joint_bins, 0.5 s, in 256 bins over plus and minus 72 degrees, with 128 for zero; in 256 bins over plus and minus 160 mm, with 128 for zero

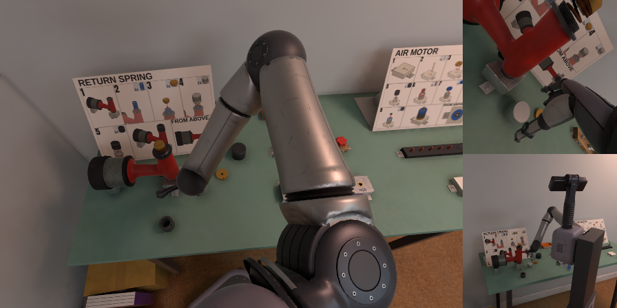R joints 112 29 28 124 43 64 -38, 428 -155 85, -2 -2 -100, 87 -50 0, 60, tips 13 -10 103, 13 88 104, 5 37 68, -8 34 55. Torso joints 835. Base. Head -37 57. Camera 107 -44 715, 44 -33 -84, -60 -80 0

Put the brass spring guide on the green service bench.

133 134 127 132 124 125 130 183 128 129 128 127 127 128 128 128 125 128 128 128 128 128 128 128 128 128
